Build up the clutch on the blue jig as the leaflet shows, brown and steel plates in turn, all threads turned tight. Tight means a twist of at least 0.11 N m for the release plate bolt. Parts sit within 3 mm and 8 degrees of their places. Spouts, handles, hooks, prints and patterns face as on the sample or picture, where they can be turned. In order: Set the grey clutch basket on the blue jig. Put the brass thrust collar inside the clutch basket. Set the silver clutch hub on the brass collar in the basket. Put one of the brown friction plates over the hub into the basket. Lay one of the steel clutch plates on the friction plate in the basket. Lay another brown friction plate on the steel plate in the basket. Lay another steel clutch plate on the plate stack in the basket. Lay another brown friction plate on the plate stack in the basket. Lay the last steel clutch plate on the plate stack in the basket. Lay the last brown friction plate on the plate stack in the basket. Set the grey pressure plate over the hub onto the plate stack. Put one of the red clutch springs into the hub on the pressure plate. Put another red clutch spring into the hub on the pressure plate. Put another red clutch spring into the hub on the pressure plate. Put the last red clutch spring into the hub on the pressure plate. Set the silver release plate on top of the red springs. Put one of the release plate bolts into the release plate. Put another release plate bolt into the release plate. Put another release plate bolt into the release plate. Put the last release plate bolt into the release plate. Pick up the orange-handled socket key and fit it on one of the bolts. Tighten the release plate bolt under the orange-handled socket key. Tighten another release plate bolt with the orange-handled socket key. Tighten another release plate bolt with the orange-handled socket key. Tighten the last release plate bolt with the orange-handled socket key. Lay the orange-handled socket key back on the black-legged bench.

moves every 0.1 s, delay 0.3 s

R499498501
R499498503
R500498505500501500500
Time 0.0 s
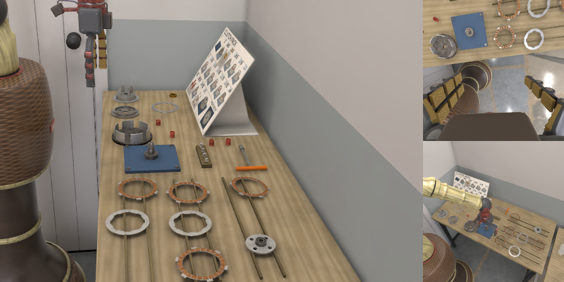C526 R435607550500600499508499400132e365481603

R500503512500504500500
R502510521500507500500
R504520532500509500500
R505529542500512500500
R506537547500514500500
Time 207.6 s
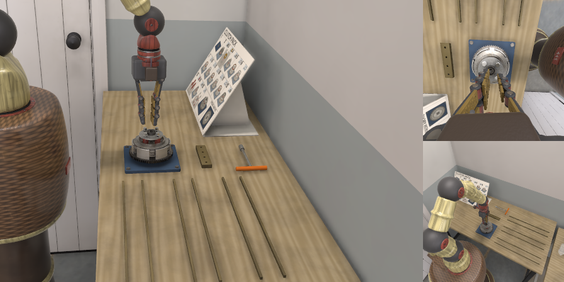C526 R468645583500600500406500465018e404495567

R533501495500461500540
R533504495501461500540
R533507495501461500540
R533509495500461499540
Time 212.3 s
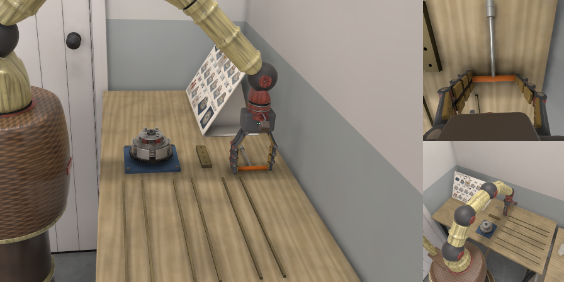C526 R544677573500600500598500518094e462541567

hold
hold
hold
hold
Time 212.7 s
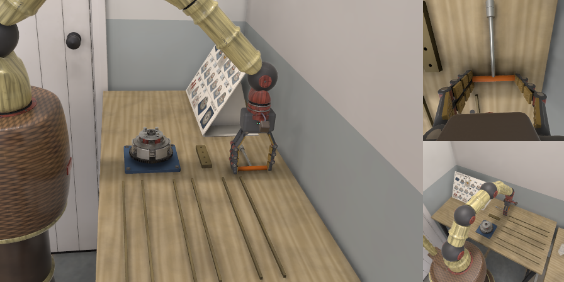C526 R544677573500600500598500518093e462541567

R498499499
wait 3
R498494499
R497488499501502500500
R495480500503505501500
R491475500504510503500
R485472500506516507500
R480472500508522510500
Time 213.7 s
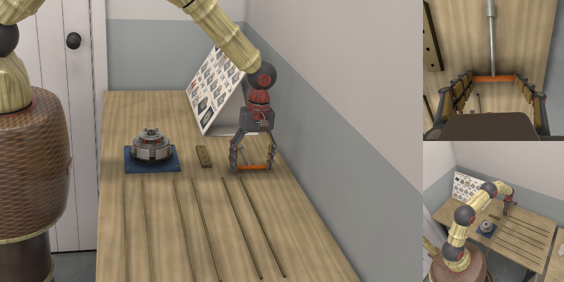C526 R543675573499600500599500516093e460538566

R476473501510526513500
R473475501510528515500
R473476501509529517500
R472477501508529519500
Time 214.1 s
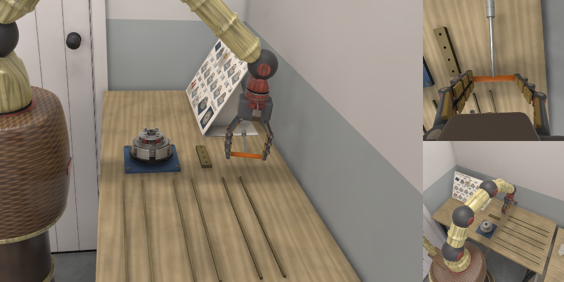C526 R537664574491599511599509491093e457531562

R473477501506528520500
R473476501505527521500
R472476501504526522500
R472476501504526523500
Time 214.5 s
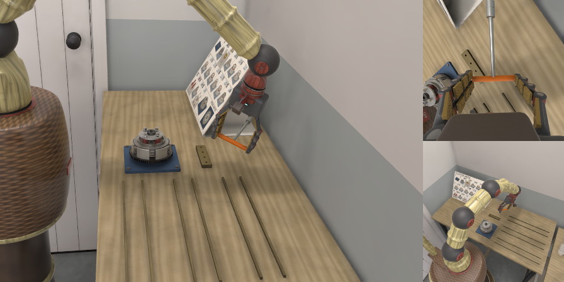C526 R525655575477593530583535455093e456528556

R472475501503525525500
R472476501502524526500
R473477501501522527500
R473477501500521528500
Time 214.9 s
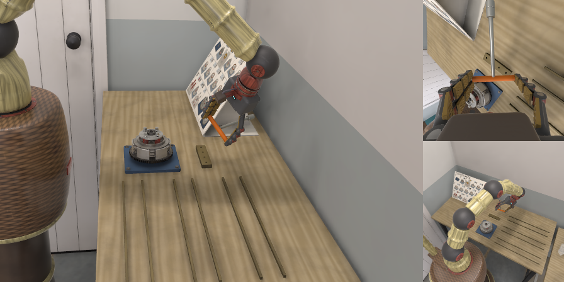C526 R515646576465581546546558433093e455525550

R473476501499519529500
R472475501498518530500
R472475501498516530500
R472476501497515531500
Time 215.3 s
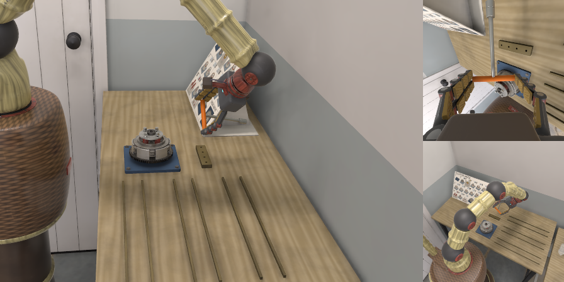C526 R504637577454565561499568427093e454525546

R473476501496513532500
R473476501496512532500
R473476502496510532500
R473476501496508533500
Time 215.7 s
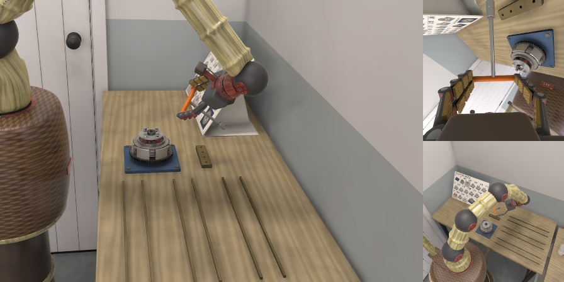C526 R493627578446545571454555430093e454524542

R473477501495506533500
R474479501495505533500
R477484501495503529500
R481492500496501524500
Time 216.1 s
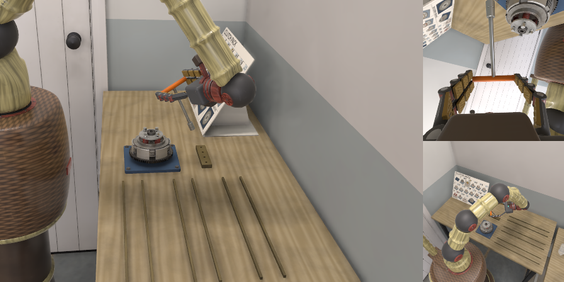C526 R482618578441522578426522437093e454524540

R486502500498500517500
R491510501499500511500
R496511500
R498509500
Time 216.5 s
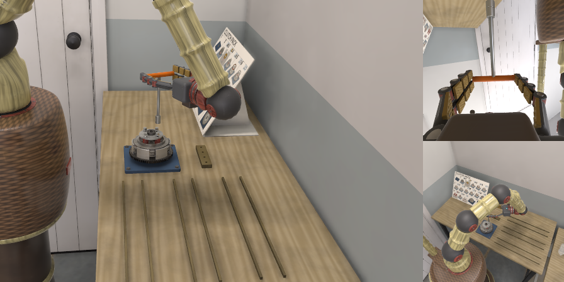C526 R473613579439503579421488440093e455527538

R498505500
hold
hold
hold
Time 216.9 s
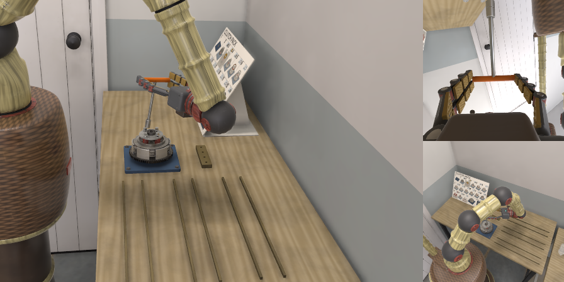C526 R472618579439499579422483440093e457531538

hold
hold
R499498501
R499498502
hold
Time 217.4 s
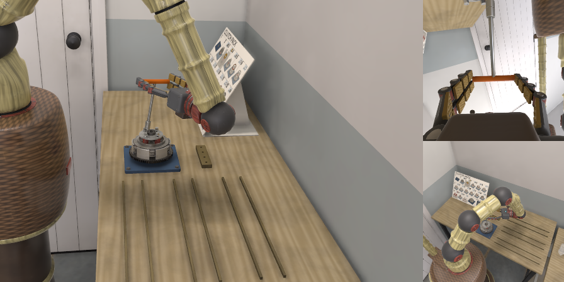C526 R472618579439499579422483440093e457531538

hold
hold
R498502499
R497506498
R497506498
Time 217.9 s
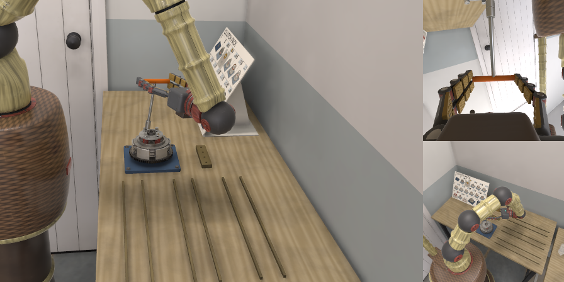C526 R472618580439499579422483440093e457531538

R498504499
R499503500499500500500
R498502501
R498501502
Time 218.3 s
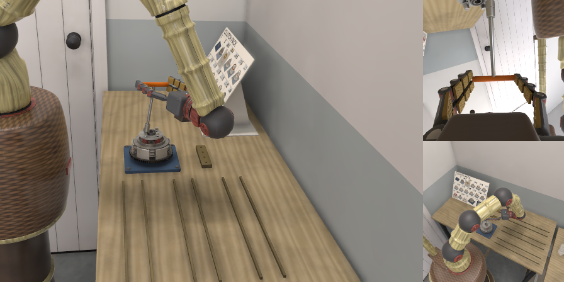C526 R471621579439499579422483440093e458533537

R497500503
R496500503
R496499503
R496499501
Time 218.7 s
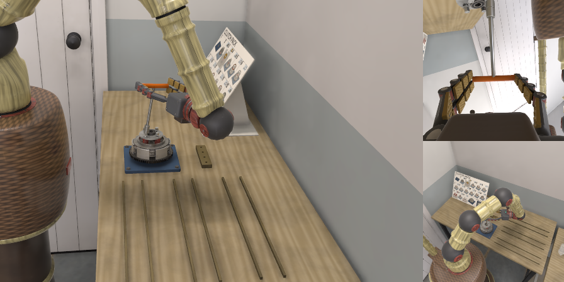C526 R471622579439500579422482440093e458533538

R496499498
R496499495501503501500
R496499493501504500500
R493499492504500497500
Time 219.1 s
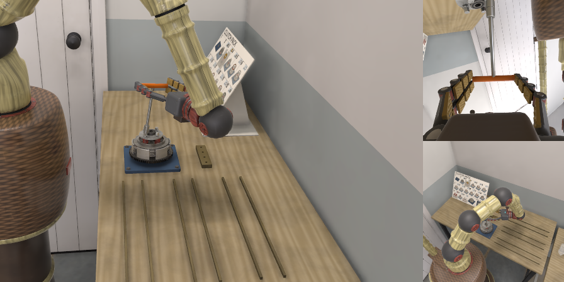C526 R470622579439500579422483440093e458533538

R489498492506495493500
R491498495
R496498499501498498500
R498499500
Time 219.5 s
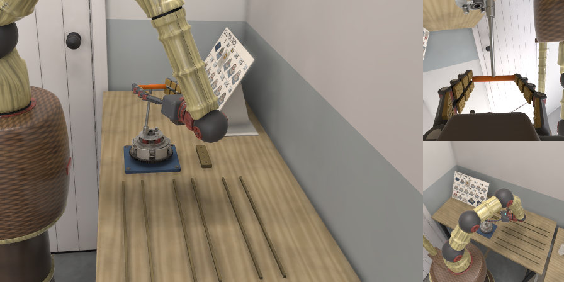C526 R468622577440499580421491440093e457533535

hold
hold
R497500498501501498500
R495501497503502496500
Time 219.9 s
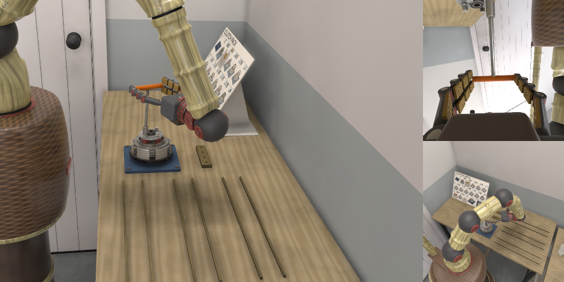C526 R467622576438499579422494438093e457533536

R495501497
R497499498501500498500
R498499499
hold
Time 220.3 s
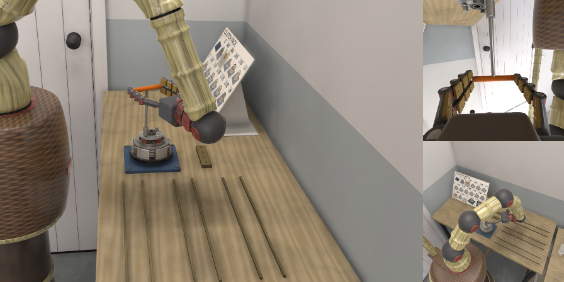C526 R466623575440499580420499440093e456533534

hold
R499499500500500500520
hold
hold
hold
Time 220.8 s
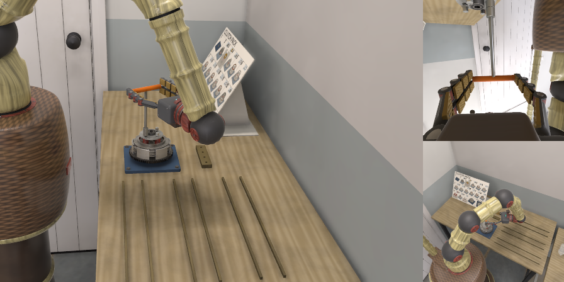C526 R466623575439499580420500439093e456533534

hold
hold
hold
hold
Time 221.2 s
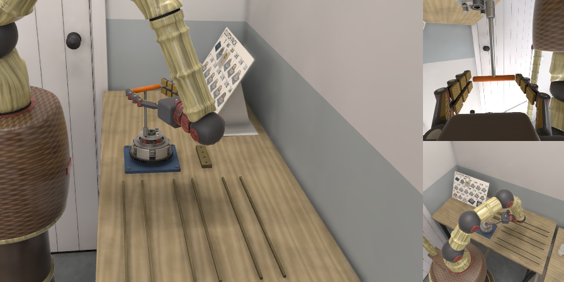C526 R466623575439499580420500439108e456533534

R499498501499500499500
R499498501493500494500
R498497501486499489500
R498496502482499485500
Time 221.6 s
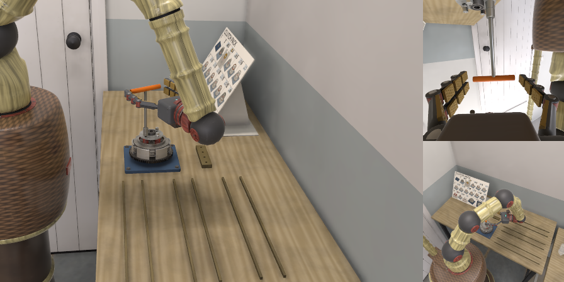C526 R466623575439499580420500439113e456533534

R497497502480499483500
R498497502478500482500
R498498502477500481500
R498498502476500480500
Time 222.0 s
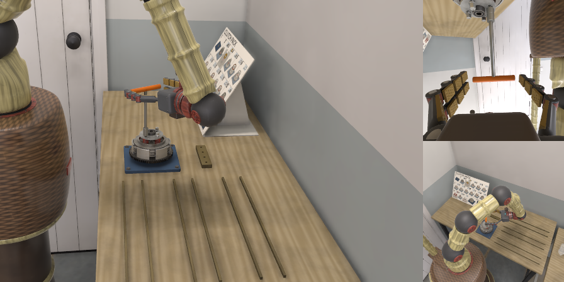C526 R466622576441524577421500439113e446517539

R498498502475499479500
R498498502475499479500
R498498502475499479500
R498499501476500480500
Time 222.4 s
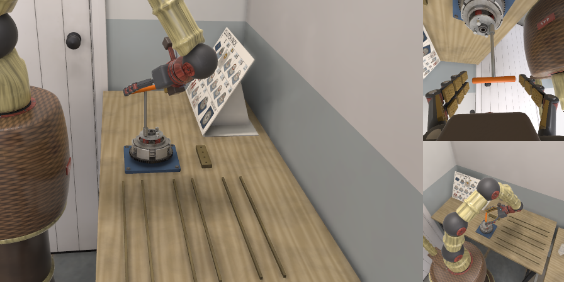C526 R465622576452562562421500439113e427498548

R499499500476500480500
R499499499478500481500
R499499500479499483500
R499500499481499485500
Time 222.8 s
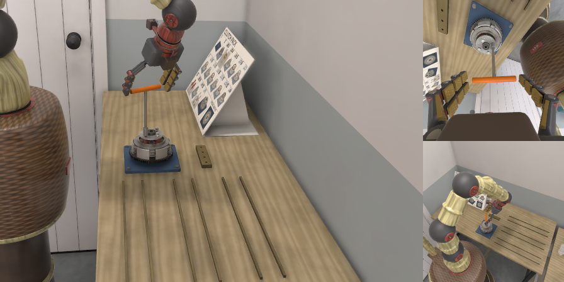C526 R465622577473590534421499439113e405487558

R501499498484500487500
R509499491491500491500
R518499487497499497500
R523499495500494500500
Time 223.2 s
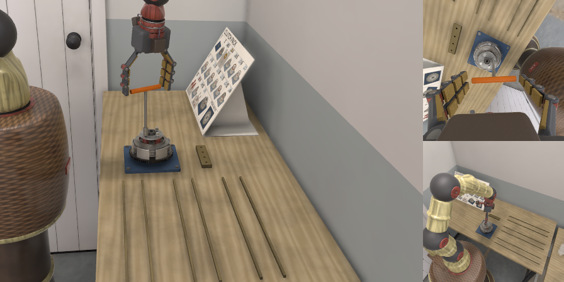C526 R465623577495600505421499439113e391483562

R519499509500489500500
R502498517500486500500
R484498520500485500500
R470498527501481499500
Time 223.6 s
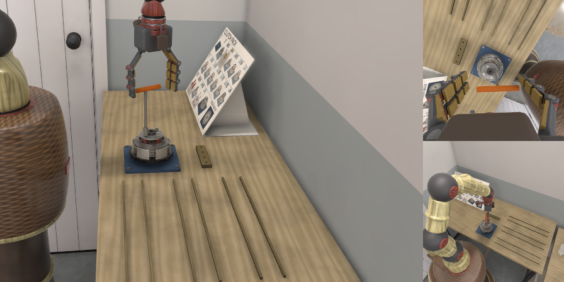C526 R473622575500600500424500435113e396484563

R468498536501477499500
R481498541501478500500
R500499540501483501500
R519500530501486501500
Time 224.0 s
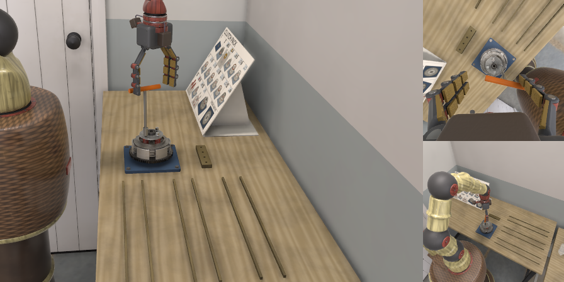C526 R466622586500600499443500418113e390483565

R527500518501487501500
R519499507501492500500
R506498501501497500500
hold
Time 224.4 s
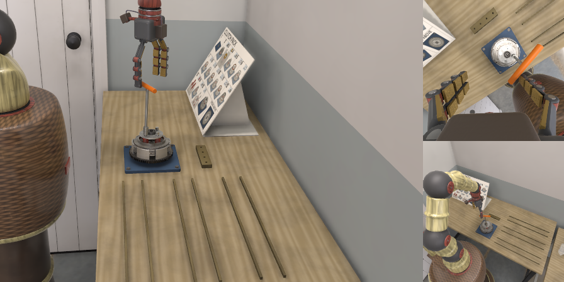C526 R469623601500600499465499406113e397485571

hold
hold
hold
R501499499
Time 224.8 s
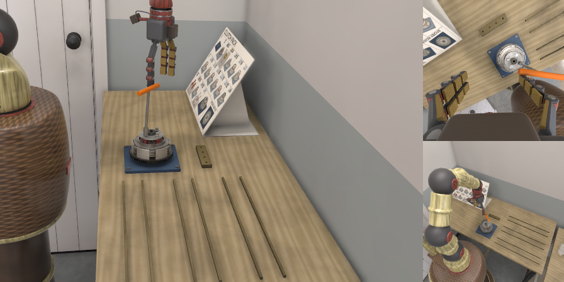C526 R472622602500600500470500405113e398485571

R501499498
hold
hold
hold
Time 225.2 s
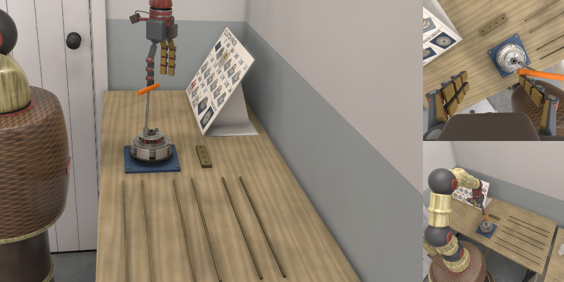C526 R472623602500600500470500405113e399485571

R509498489500494500500
R517498478500489500500
R511499467500486500500
R496499462500486499500
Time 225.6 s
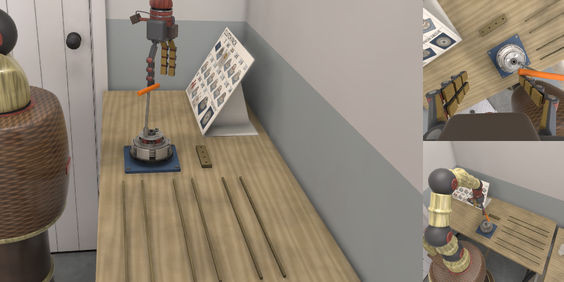C526 R473623600500600500473500404113e400485571

R476498465500486499500
R461497474500486499500
R453498491500486500500
R455499507499487500500
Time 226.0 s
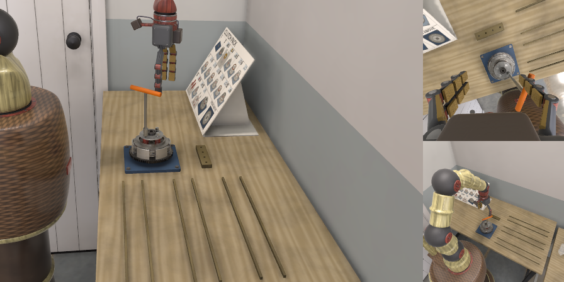C526 R473623587500600500492500400113e396484566

R465500523499487501500
R478500533499486501500
R496499535500486501500
R511499530501486501500
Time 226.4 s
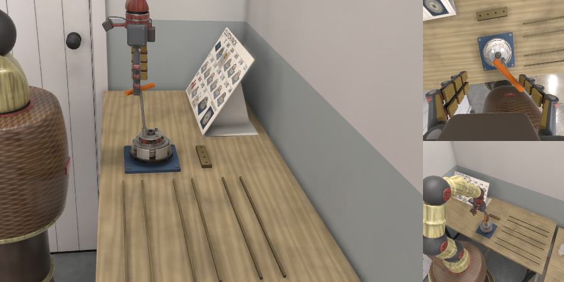C526 R455623589501600500512500401113e384482564

R524498516501487501500
R530498500501487500500
R527498481501486500500
R517498466501486500500
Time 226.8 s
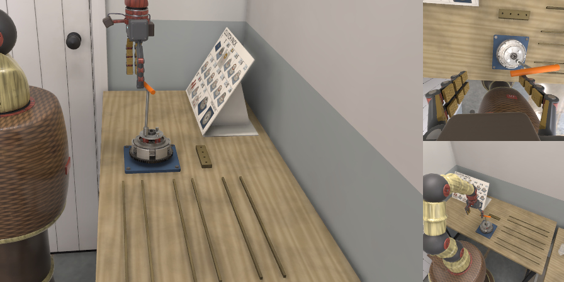C526 R459623601500600499532499405113e389483568

R500498458501486499500
R484498458500486499500
R468499467499486499500
R458499479499486500500
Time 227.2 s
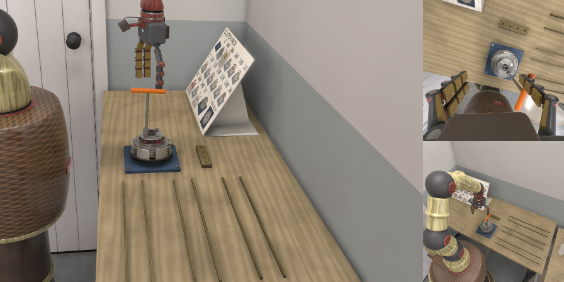C526 R466623589499600501550501414113e392483566

R455499497499486500500
R461499512500487500500
R475499525500487500500
R491499531500486501500
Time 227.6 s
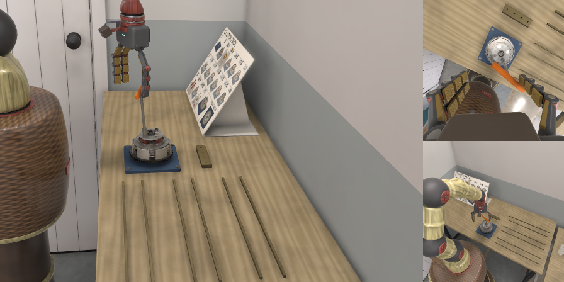C526 R451623581500600500567500426113e378481561

R509499528500486501500
R523499519500486501500
R532499502501486501500
R533498485501487500500
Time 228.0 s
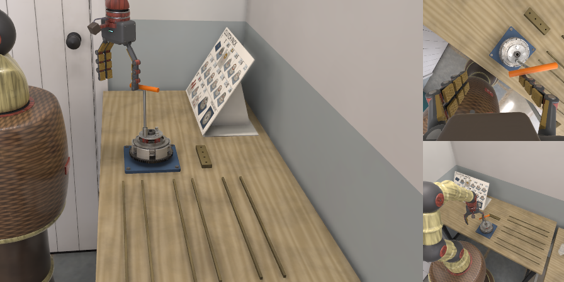C526 R447623593500600499580499440113e378481563

R523498467501487499500
R510498456501486499500
R492498454500486499500
R477498459499486499500
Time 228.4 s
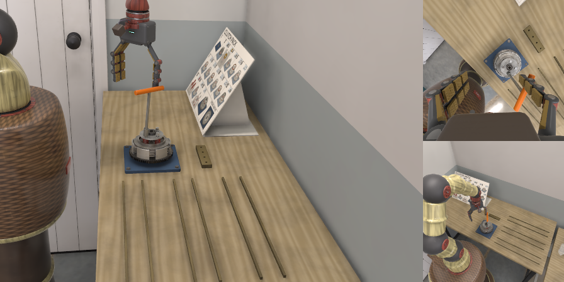C526 R459623588499600500590501457113e387482564

R465499472499487499500
R459499487499487500500
R463499505499486500500
R473499519499486500500
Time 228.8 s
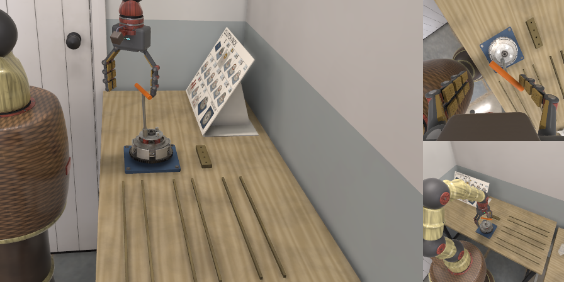C526 R452623573500600501597500476113e377481560

R490499528500486501500
R506499529500486501500
R524499520501486501500
R535499507501487500500
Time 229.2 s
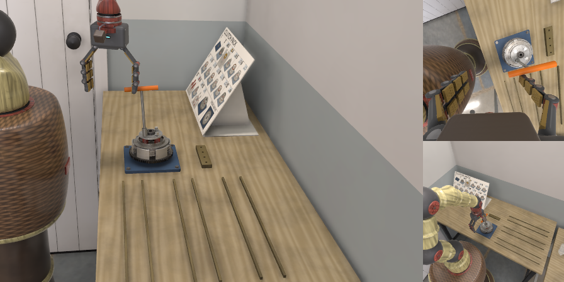C526 R441623579501600499600499496113e370480559

R538499489501487500500
R533498477501487500500
R519498486501492499500
R506498503
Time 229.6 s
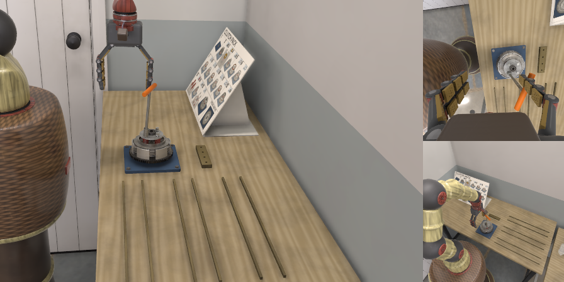C526 R454623583499600499599501516113e382481562

R506498511
R513498507499499499500
R517499494500496500500
R513499483500493500500
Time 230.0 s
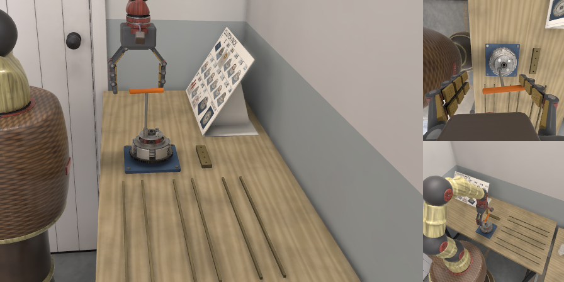C526 R460623581500600500597500523113e386482563

R506498484
hold
hold
hold
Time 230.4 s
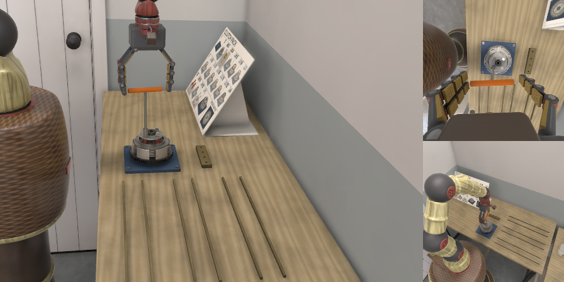C526 R466623577500600500595501530113e390483563

hold
hold
R499498498
hold
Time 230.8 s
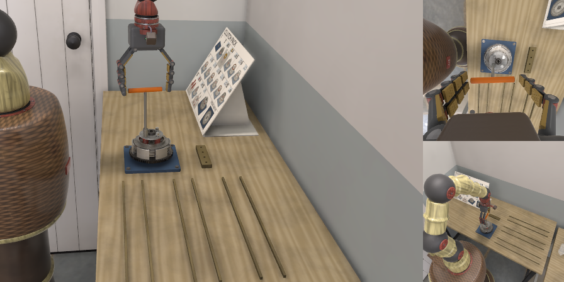C526 R465623577500600499595500530113e390483563

hold
hold
hold
hold
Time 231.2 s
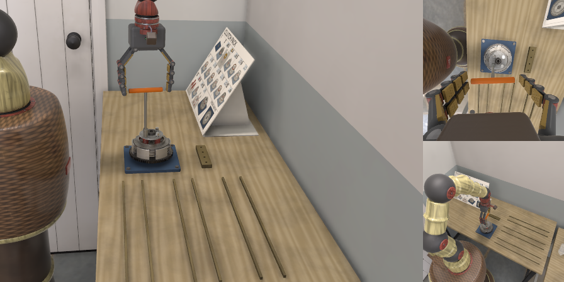C526 R465623577500600499595500530113e390482563

hold
hold
hold
R498499499501500500489
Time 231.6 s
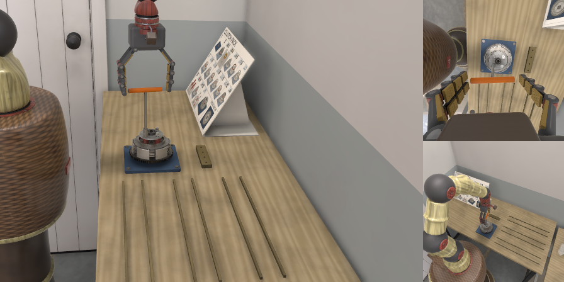C526 R465623577500600499595500530113e390482563

R498499499501500500471
hold
hold
hold
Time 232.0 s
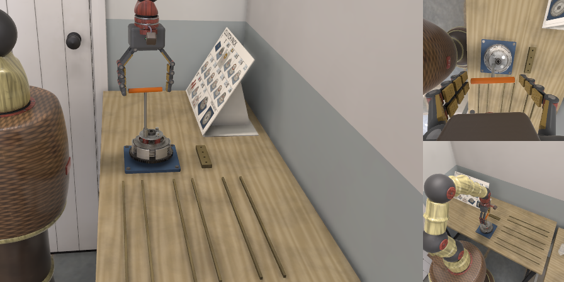C526 R465623577500600500595500530113e390482563

hold
hold
hold
hold
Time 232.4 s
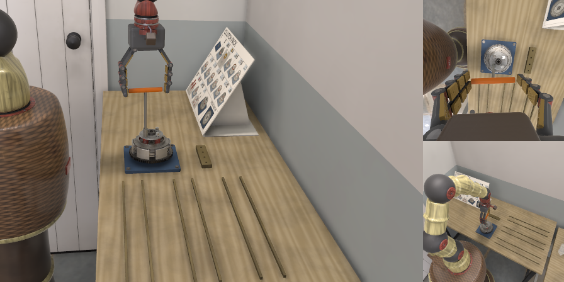C526 R465623577500600500595500530096e390482562

hold
hold
hold
hold
